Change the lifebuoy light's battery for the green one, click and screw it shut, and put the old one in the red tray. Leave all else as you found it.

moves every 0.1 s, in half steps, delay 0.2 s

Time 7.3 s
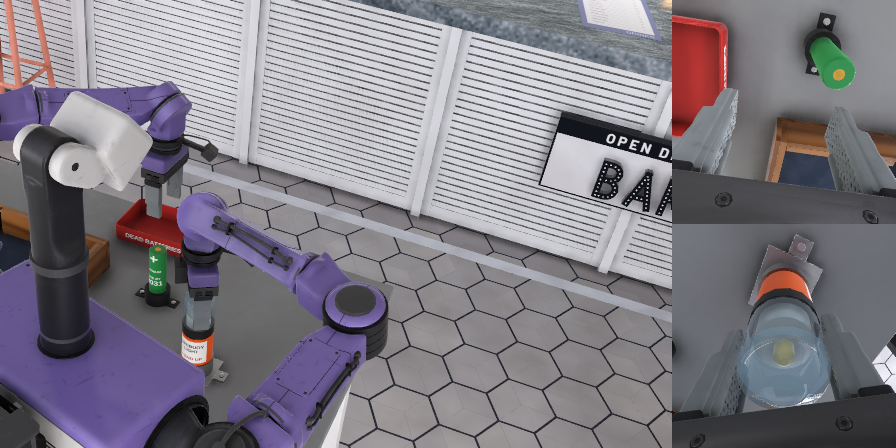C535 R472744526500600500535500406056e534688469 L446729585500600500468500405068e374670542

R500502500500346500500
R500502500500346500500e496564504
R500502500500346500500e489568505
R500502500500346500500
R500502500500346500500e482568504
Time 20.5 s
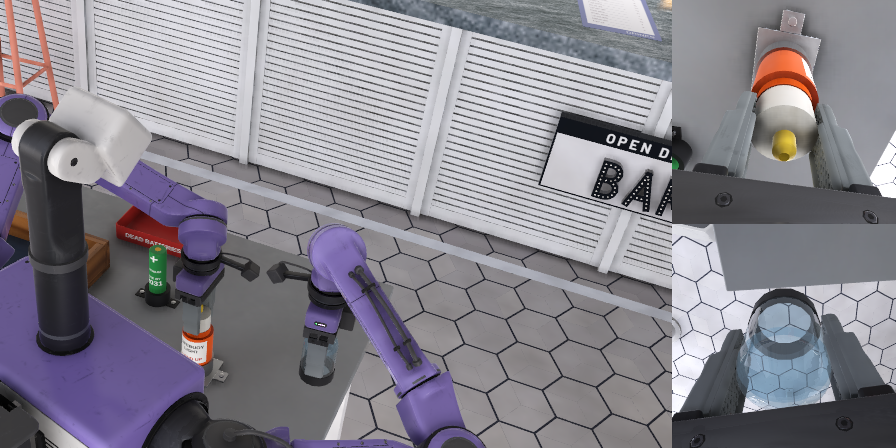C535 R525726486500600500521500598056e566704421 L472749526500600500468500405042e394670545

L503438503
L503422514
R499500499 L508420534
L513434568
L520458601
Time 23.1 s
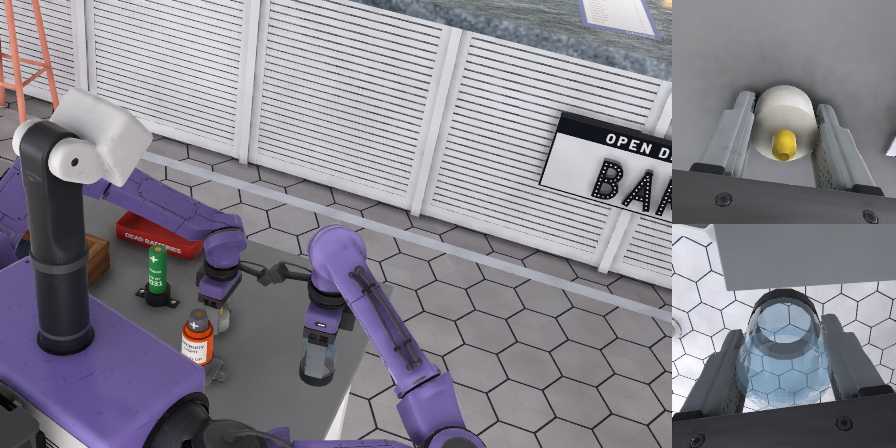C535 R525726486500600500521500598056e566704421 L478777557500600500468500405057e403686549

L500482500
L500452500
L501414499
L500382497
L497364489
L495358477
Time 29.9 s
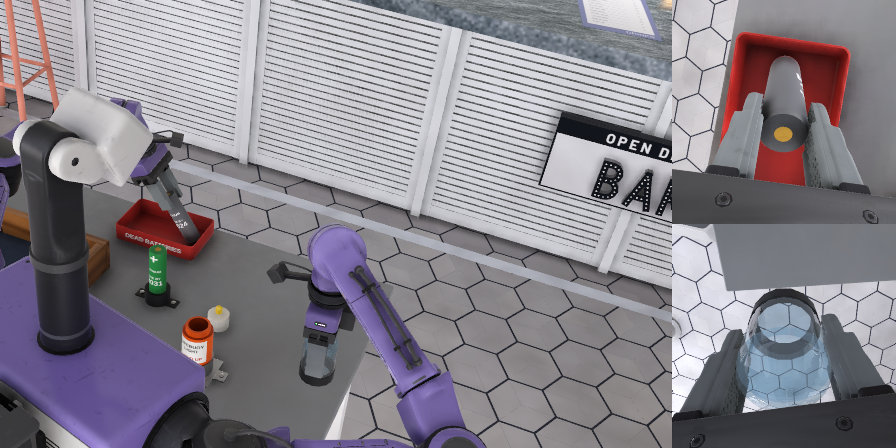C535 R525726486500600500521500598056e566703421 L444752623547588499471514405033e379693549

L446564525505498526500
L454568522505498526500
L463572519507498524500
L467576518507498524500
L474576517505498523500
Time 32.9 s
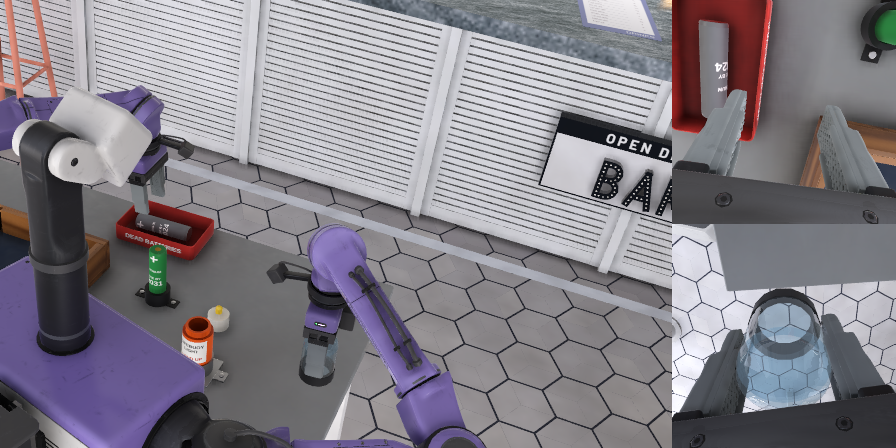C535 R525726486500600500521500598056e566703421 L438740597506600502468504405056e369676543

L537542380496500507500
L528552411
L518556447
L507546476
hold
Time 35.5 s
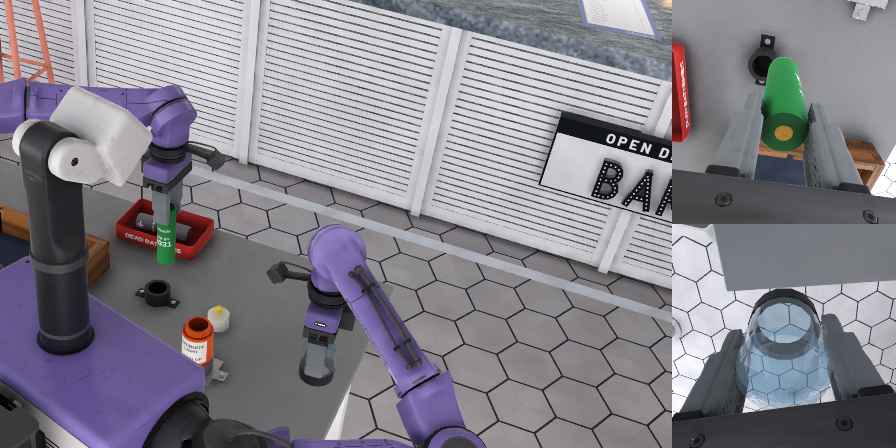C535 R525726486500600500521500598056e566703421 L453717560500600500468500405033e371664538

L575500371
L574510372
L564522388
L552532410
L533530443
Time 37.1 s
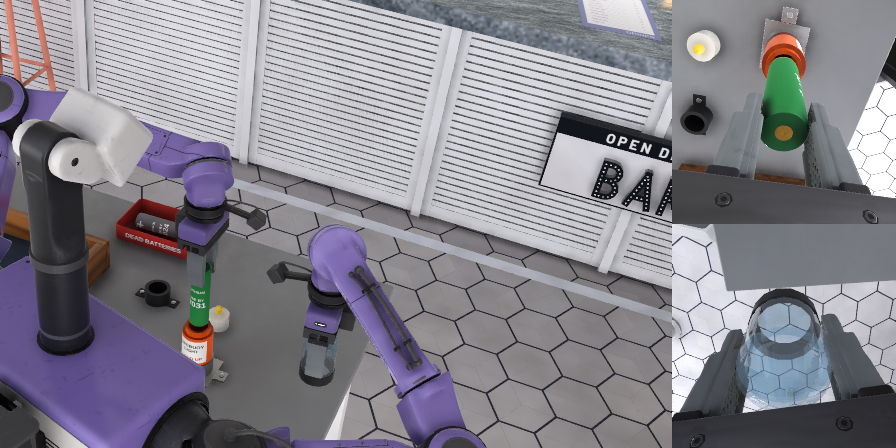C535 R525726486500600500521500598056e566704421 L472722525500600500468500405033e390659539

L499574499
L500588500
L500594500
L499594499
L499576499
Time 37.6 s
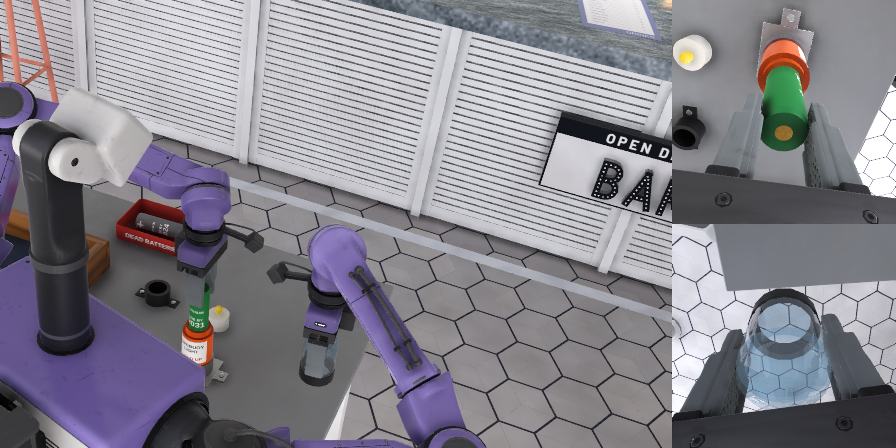C535 R525726486500600500521500598056e566704421 L472737525500600500468500405033e392665542

L499558499
L500532497
hold
hold
L500500500
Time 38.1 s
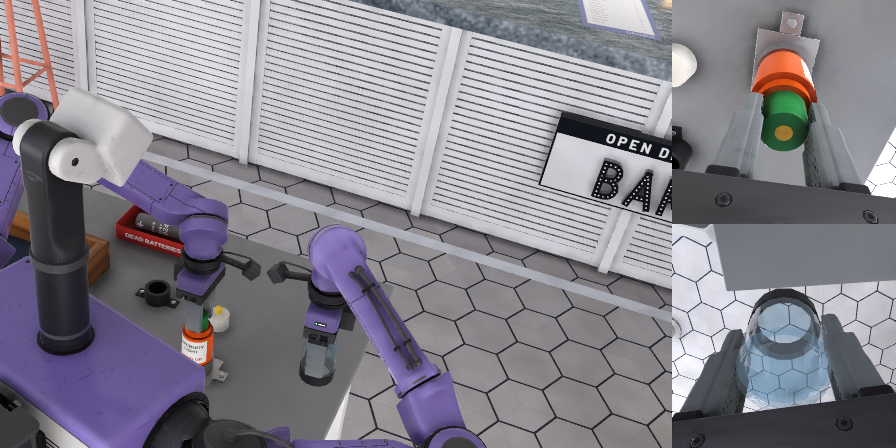C535 R525726487500600500521500598056e566704421 L472748525500600500468500405033e394669544

hold
hold
L500500500500500500537
hold
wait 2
L500486500
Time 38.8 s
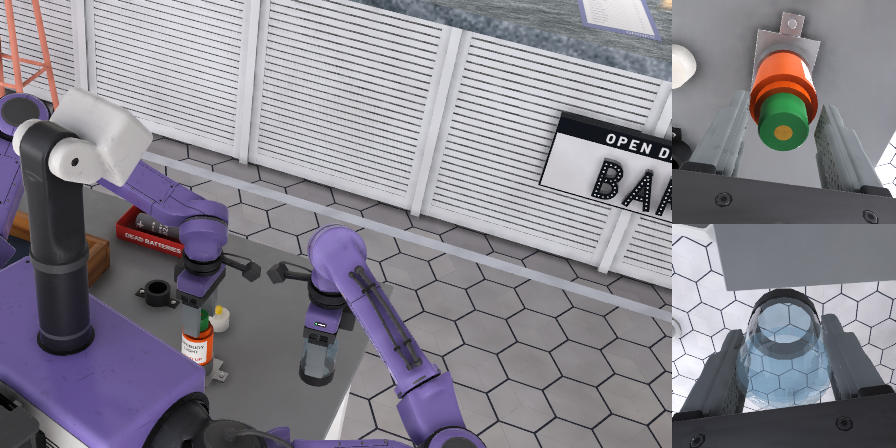C535 R525726486500600500521500598056e566704421 L473749525500600500468500405066e394669544

L499462501
L503444517
L509442544
L514456575
L520474606
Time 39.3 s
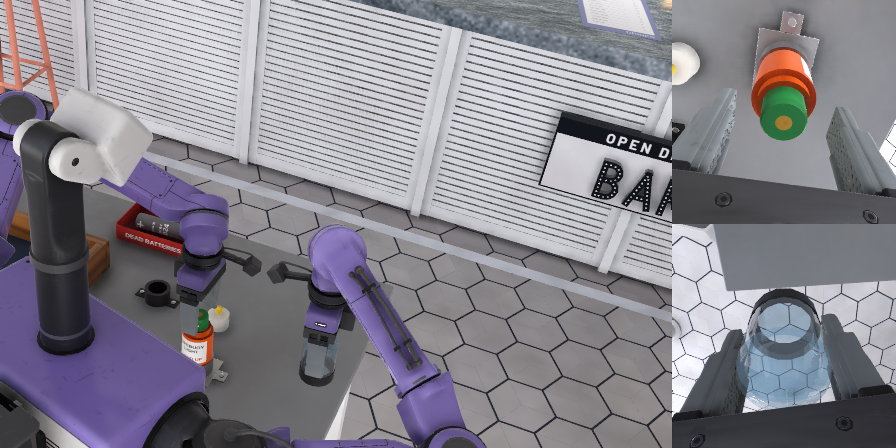C535 R525726486500600500521500598056e566704421 L473744526500600500468500405070e393667544

L524498622
L524524628
L522554612
L516586588
L510604557
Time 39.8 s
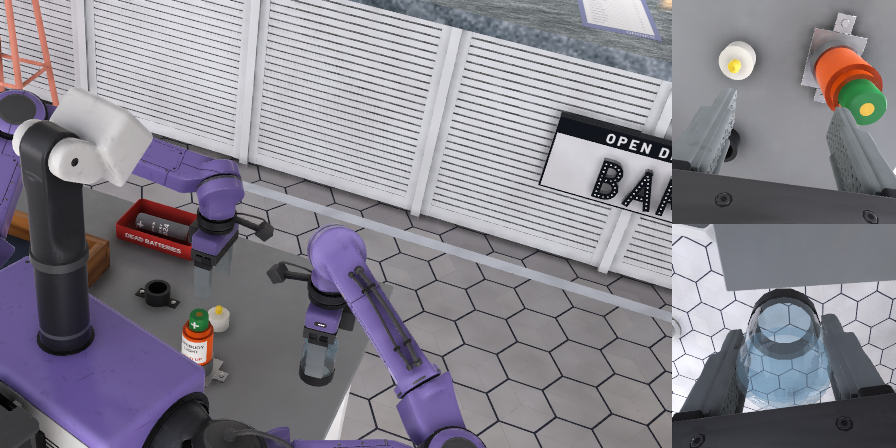C535 R525726486500600500521500598056e566704421 L476740545500600499468499405070e394668544

L505606531
L501586513
L500554503
L500524500
hold
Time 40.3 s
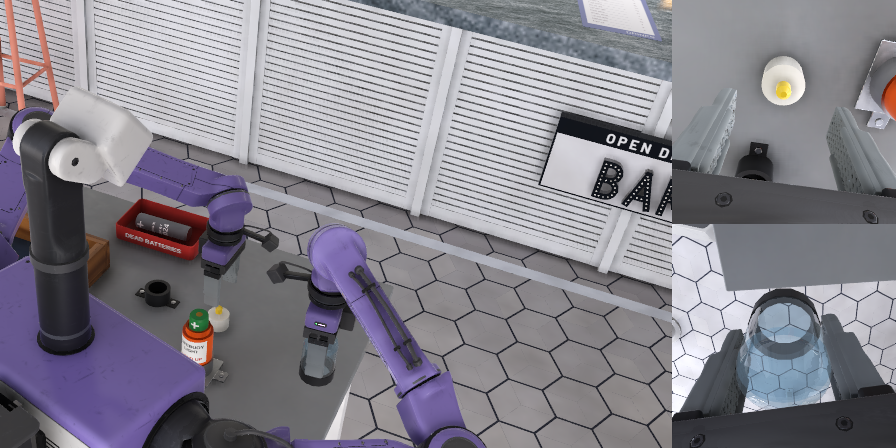C535 R525726487500600500521500598056e566704421 L479759557500600499468499405070e400678547

hold
hold
L500524500
L500546500
L499572499
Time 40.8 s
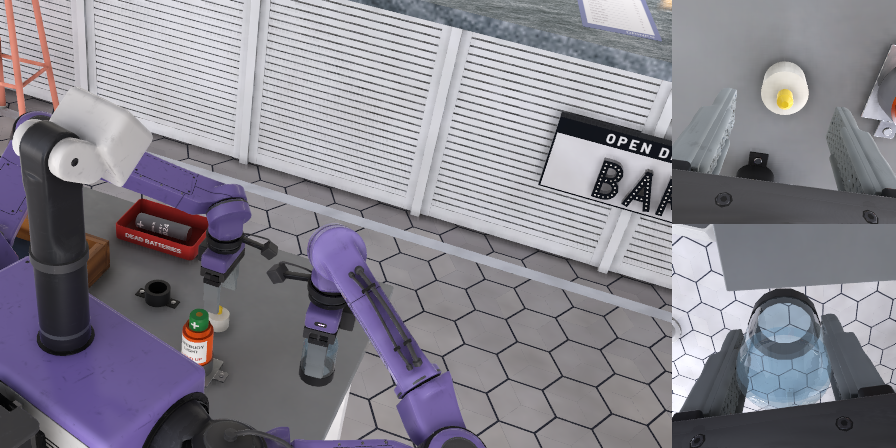C535 R525726486500600500521500598056e566704421 L479761557500600500468500405070e400678547

L499580499
L499572499
L500554500
L500532500
hold
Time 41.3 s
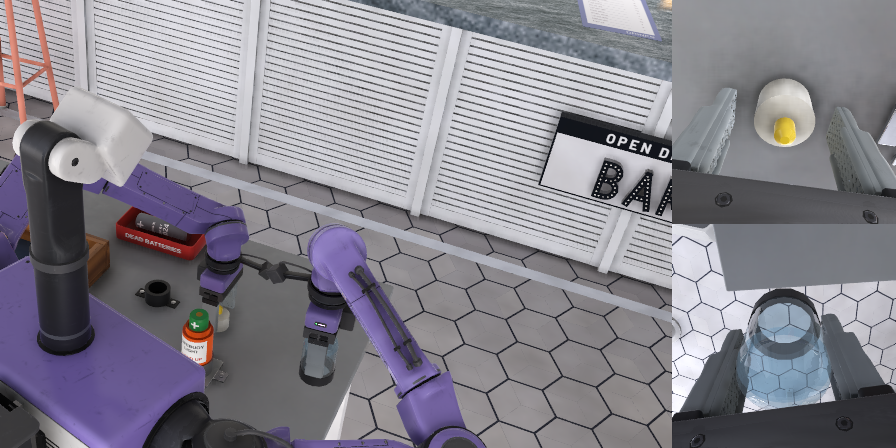C535 R525726487500600500521500598056e566704421 L479774557500600500468499405070e402684549

hold
hold
hold
L500500500500500500460
L500500500500500500460
L500500500500500500460
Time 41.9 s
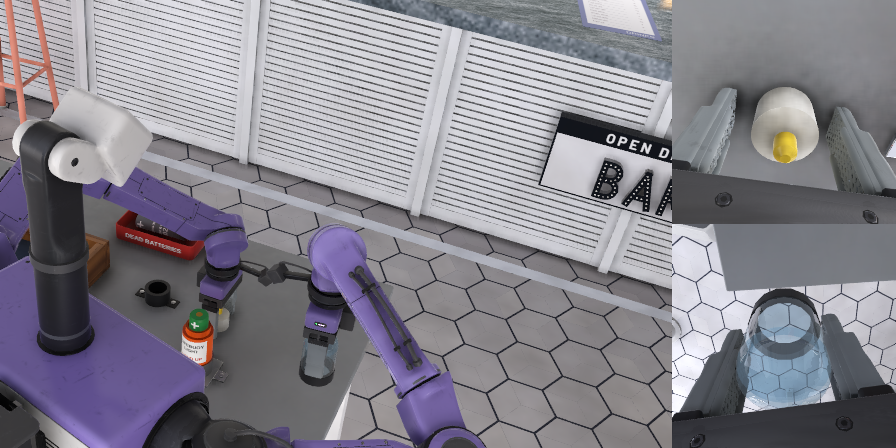C535 R525726486500600500521500598056e566704421 L479777557500600500468500405070e403686549

L499500499500500500490
L499494499500500500490
L500468500500500500490
L500436500
L500400500
L500378497
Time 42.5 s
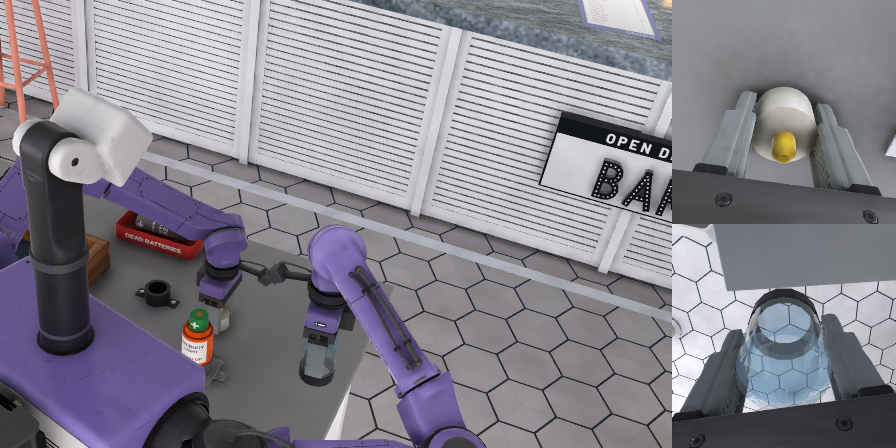C535 R525726486500600500521500598056e566704421 L479776557500600500468500405042e403686549

L499364493
L497360489
L495362474
L494368459
L487386432
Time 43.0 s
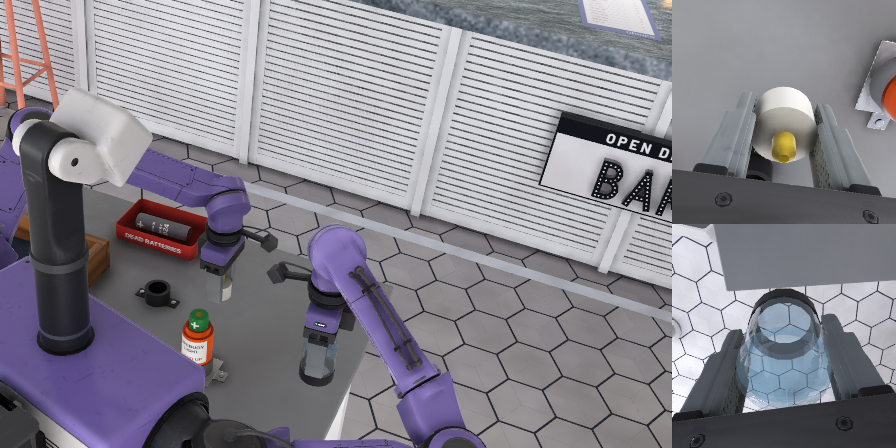C535 R525726486500600500521500598056e566704421 L478753556500600500468500405042e398675546

L482410409
L476446384
L475480374
L476510384
L482528406
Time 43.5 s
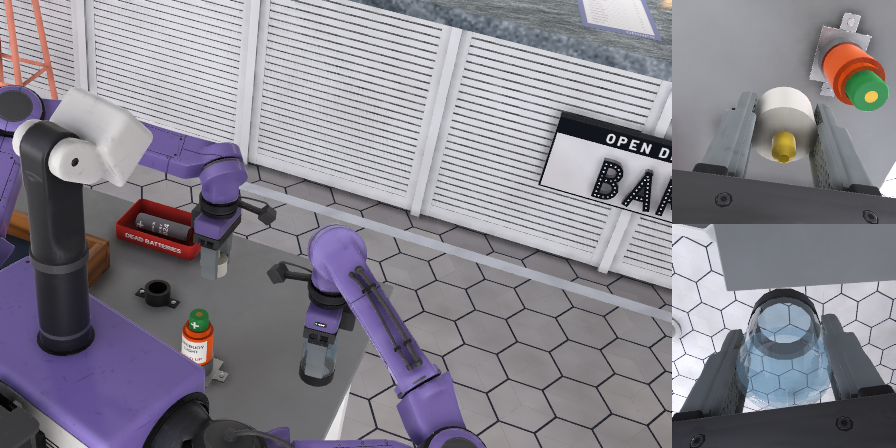C535 R525726486500600500521500598056e566704421 L476732543500600500468500405042e393664542

L487528440
hold
L497508489
hold
hold
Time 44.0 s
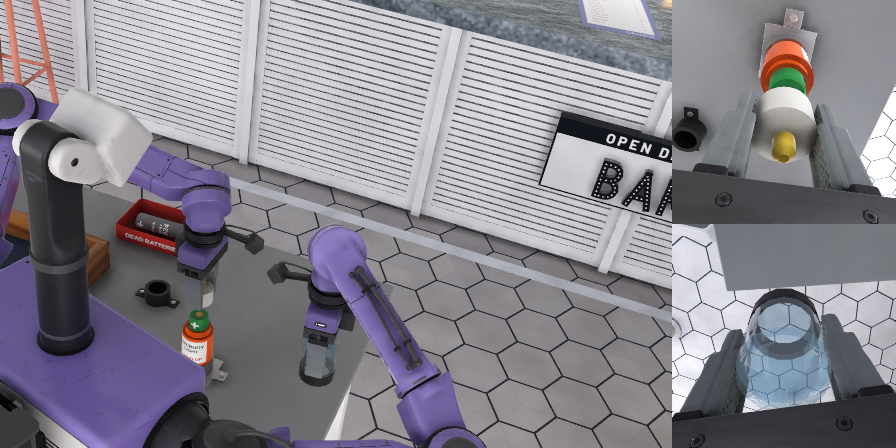C535 R525726486500600500521500598056e566704421 L472735526500600500468500405042e392663541

hold
L500510500
L500522500
L500530500
L500534500
L499534499
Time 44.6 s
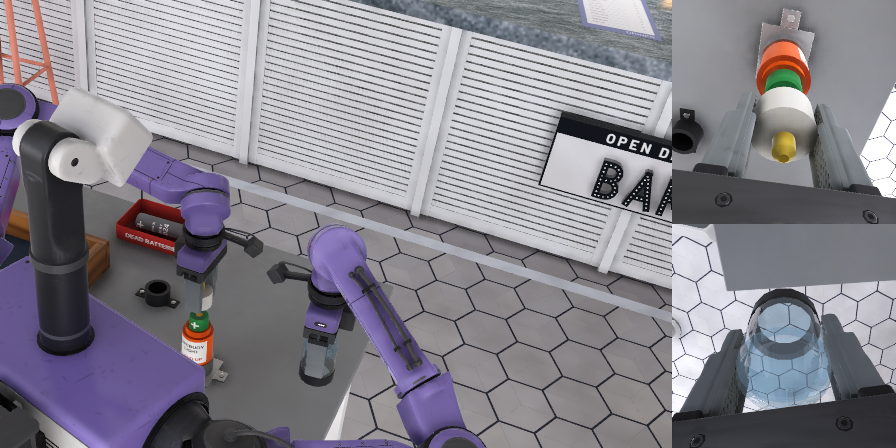C535 R525726486500600500521500598056e566704421 L472737525500600500468500405042e392665542

L499536499
L499544499
L500552500
L500550500
L500542500
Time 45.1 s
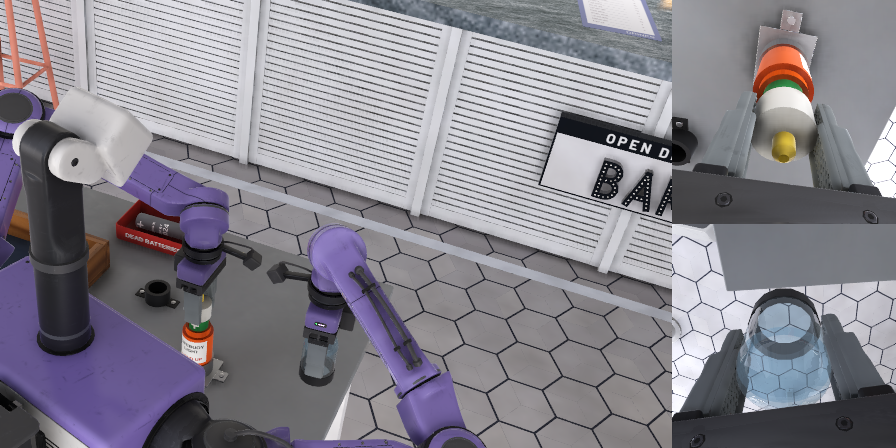C535 R525726486500600500521500598056e566704421 L472743525500600500468500405042e393667543

L500532500
L501532499
hold
hold
L500520500
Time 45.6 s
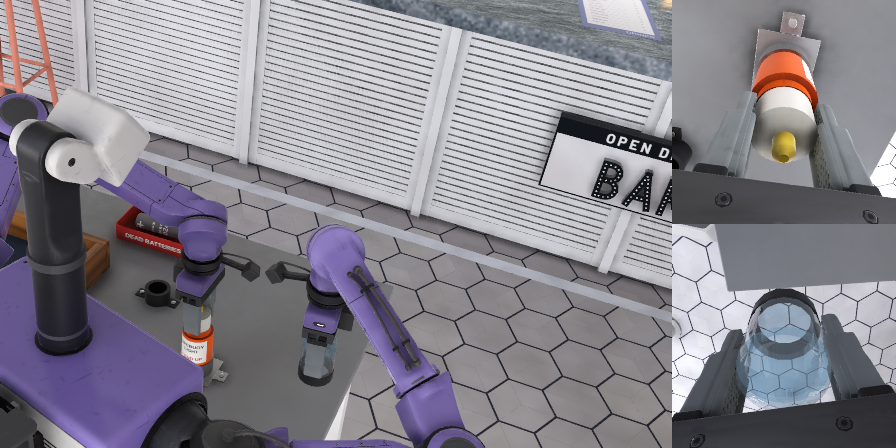C535 R524725486500600500521500598056e566703421 L472749525500600500468500405042e395669544

L500508500
L500500500
L500494500
hold
hold
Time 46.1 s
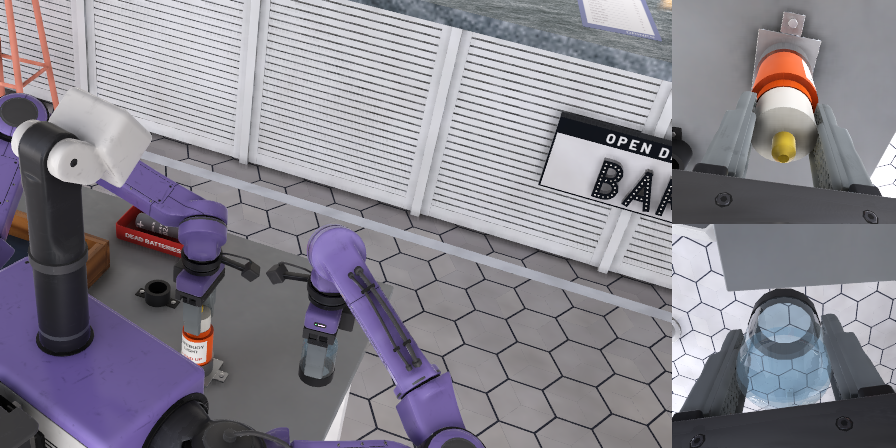C535 R525726486500600500521500598056e566704421 L472749525500600500468500405042e394669544

hold
L501494499500500500540
L501494499500500500540
L499496499499500501537
hold
hold
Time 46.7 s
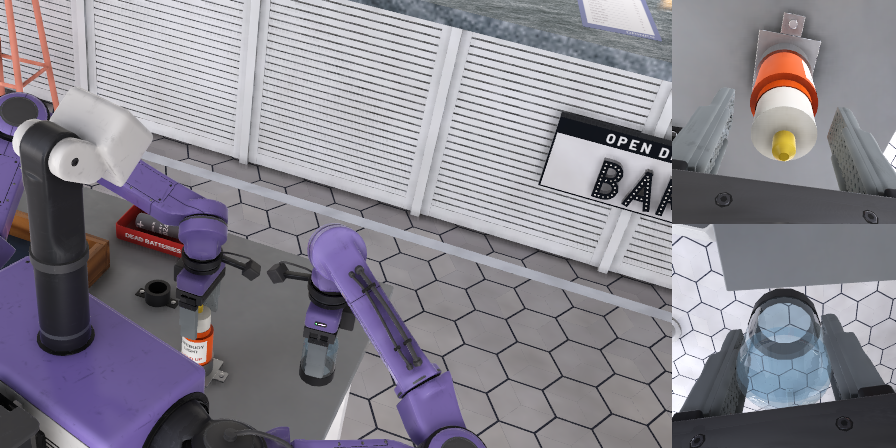C535 R525726486500600500521500598056e566703421 L473748525500600500468500405083e394669544

L500500500
L500496500
L500470500
L499442501
L496420513
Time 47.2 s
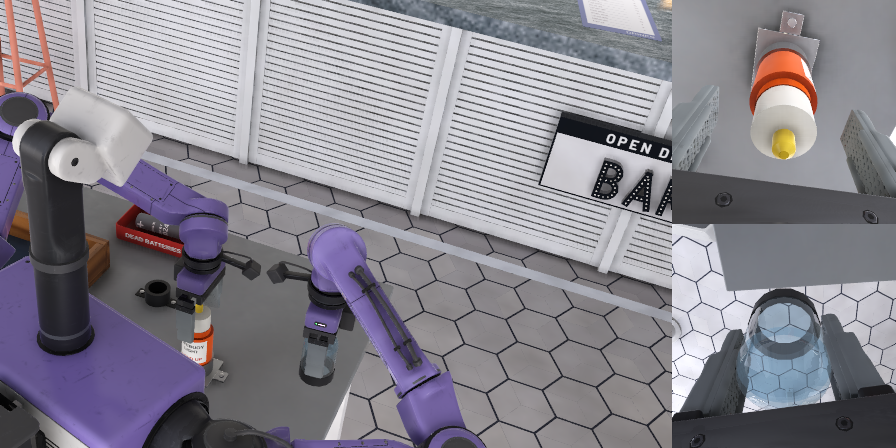C535 R525726486500600500521500598056e566703421 L472748525500600499468499405094e394669544

R494498503 L487416527
R476498518500496500500 L474430559
R449500539500492500500 L460448589
R420500561500488500500 L449470614
R398500576500484500500 L443482625
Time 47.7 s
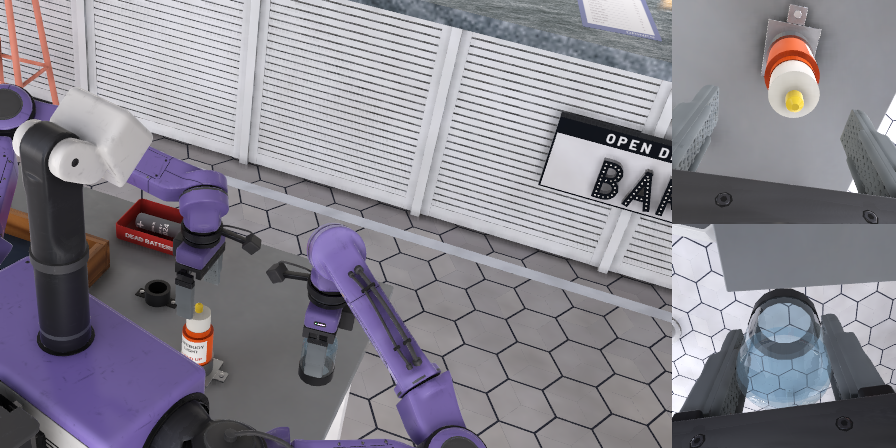C535 R524725487500600500521500598056e566703422 L471734529500600500468500405094e389664542

R386500583500480500500 L440490628
R381500585501476501500e436502626 L442494626
R381498585501472501500e425506626 L442494626
R381500585501472501500e413510618 L443494628
R381500585501470501500e406508610 L443496628
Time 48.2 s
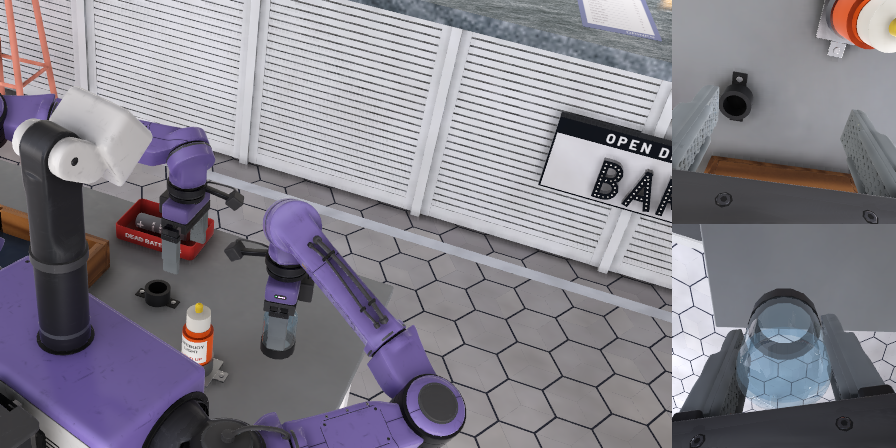C535 R503726503500600499508501600056e555702449 L459730555500600499468499405094e376666541

R383500586503472500500e398508602 L443494628503500500500
R388504580503474500500e398514588 L446498614
R398508573503478500500e401516573 L456496596
R421518554501482501500e420522553 L471496562
R447530537501486501500e440538533
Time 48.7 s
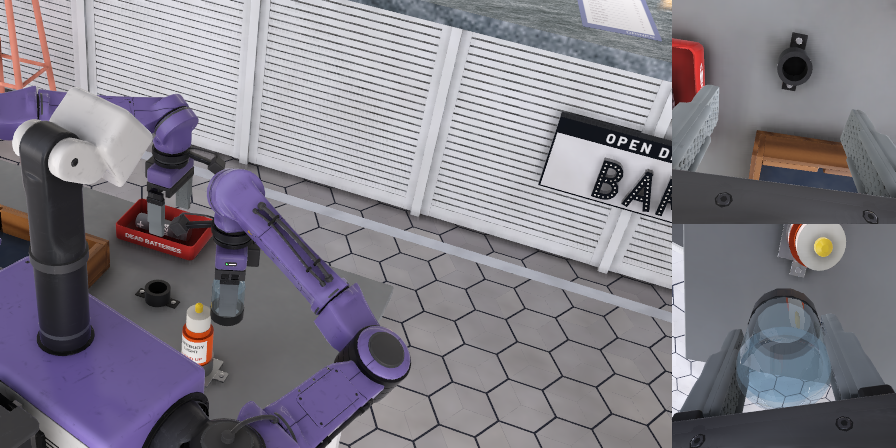C535 R481726519500600499489501599056e536703468 L448729579500600499468500405094e374669541

R471548519501488501500e467552512
R489562508501490501500e479566501 L501500501
R496568501501492501500
R500566500500494500500
R500556500 L500500500
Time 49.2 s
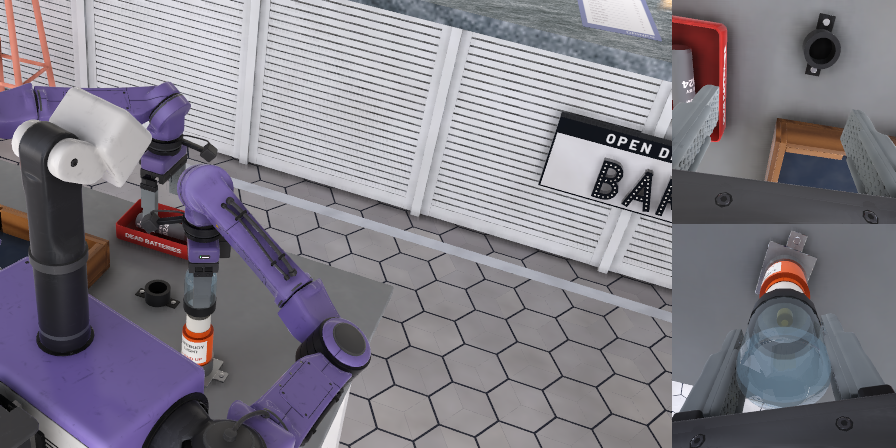C535 R472732525500600500480500598056e529710472 L446729585500600500468500405094e374669542

R500544500
R499526499
hold
R499504499
hold
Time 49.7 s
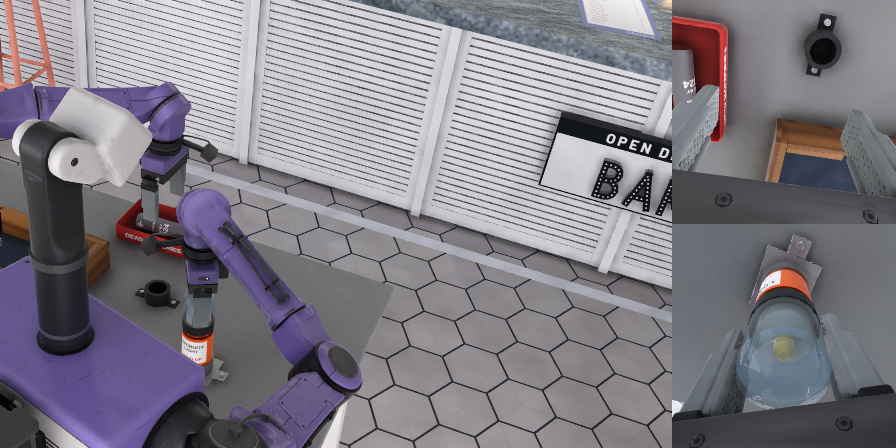C535 R472743526500600500478500598056e527720471 L446729585500600500468500405094e374669542

hold
R500504500500546500500
R500506500500592500500e516478499
R500506500500632500500
R500506500500648500500e524454499
R500506500500652500500
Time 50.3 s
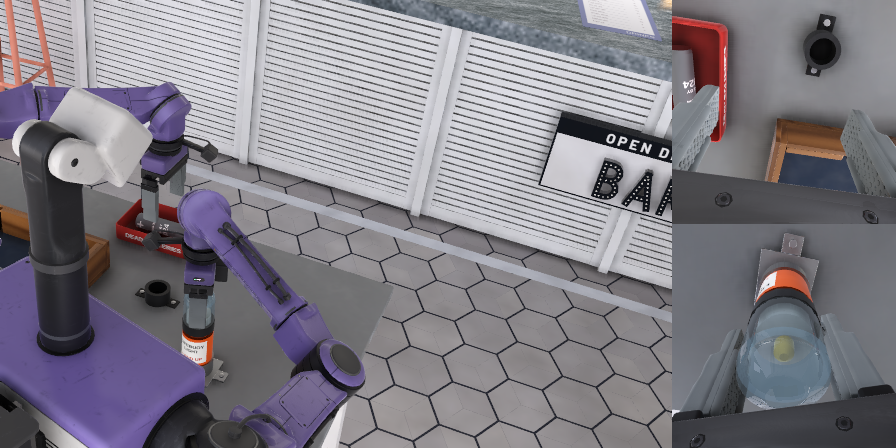C535 R472743526500600500514500599056e529717471 L446729585500600500468500405094e374669542

R500506500500654500500e523444498
R500506500500654500500e521442496
R500506500500654500500e514446497
R500506500499656499500
R500506500499656499500e510440496 Le500494500
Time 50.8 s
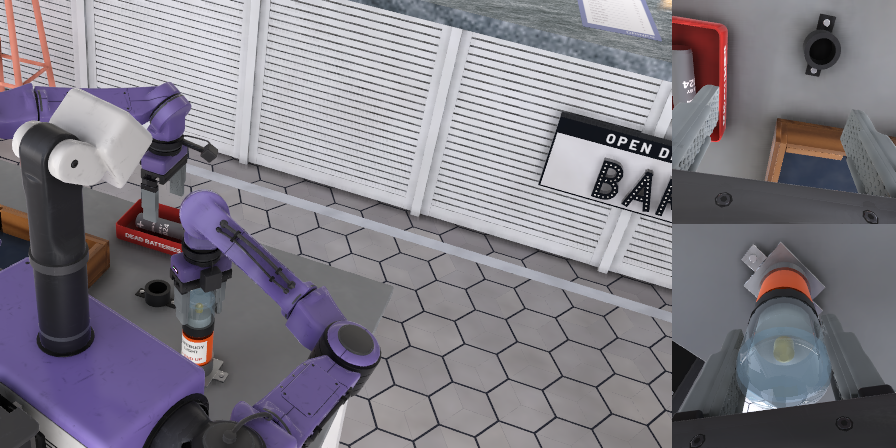C535 R472743526499600500588500548056e532708470 L446729585500600500468500405094e374669542

R500506500499656499500
R500506500499654499500e501442496
R500506500499654499500
R500506500500654500500e497442494
R500506500500656500500
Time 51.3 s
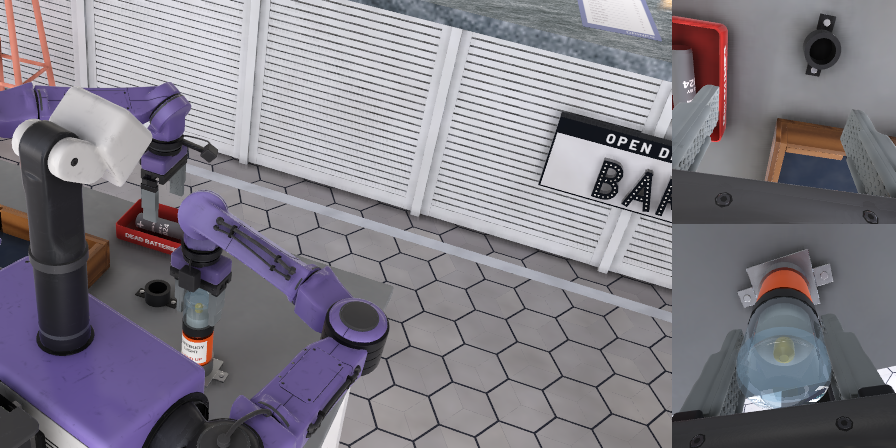C535 R472743526500600500580500440056e534693469 L446729585500600500468500405094e374669541

R500506500499656501500e492440494
R499506499499656501500
R499506499499654501500e485442493
R499506499499654501500e483442491
R499506499499654501500
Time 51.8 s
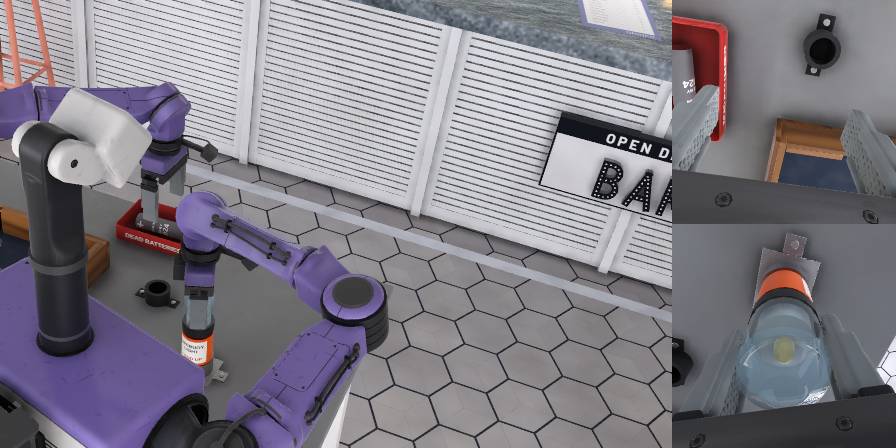C535 R472744526500600500498500400056e533683468 L446729585500600500468500405094e374669541

R499506499499656501500e476442490
R499506499499656501500
R499506499499656501500e469444488
R499506499500654500500
R499506499500654500500e462446487
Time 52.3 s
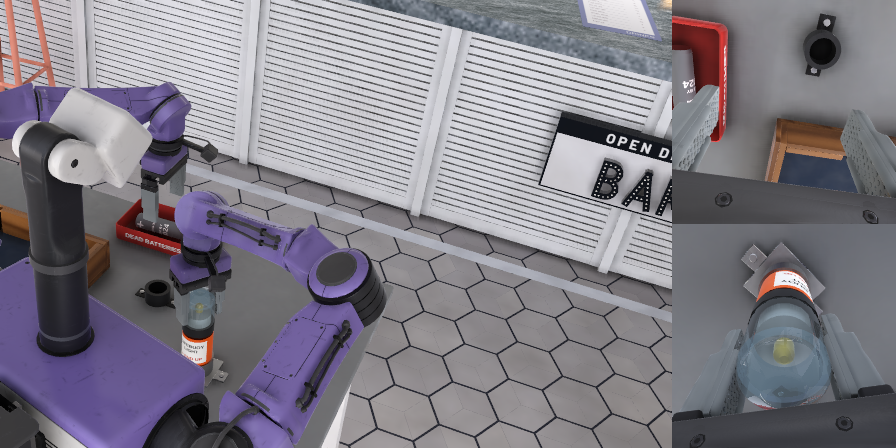C535 R472744526500600500408500461056e527668466 L446729585500600500468500405094e374669541

R499506499500654500500
R499506499500656500500e452448485
R499506499500656500500
R499506499500656500500e442450484
R499506499500648500500
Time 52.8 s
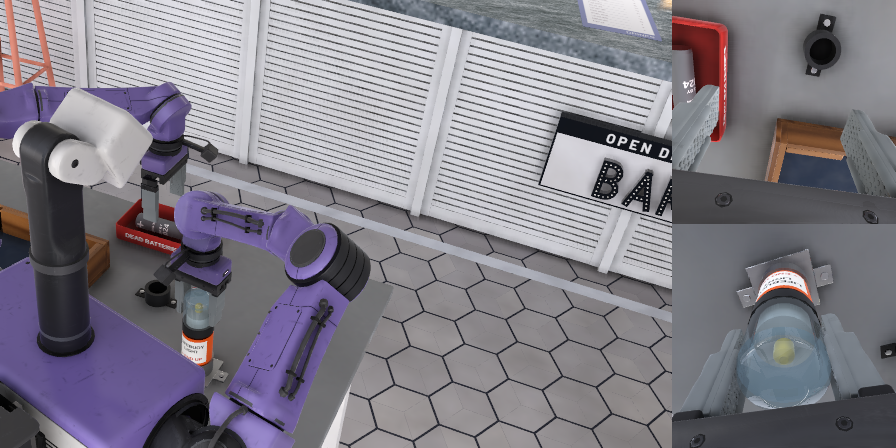C535 R472744526500600500420500559056e518658463 L446729585500600500468500405094e374669541

R499506499500608500500
R499504499500564500500
hold
hold
hold
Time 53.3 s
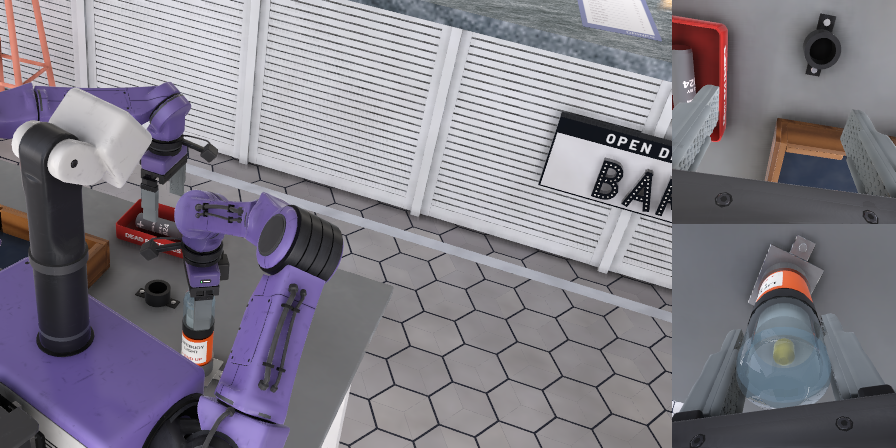C535 R472744526500600500474500596056e511652461 L446729585500600500468500405094e374669541

hold
R499504499500500500514
hold
hold
hold
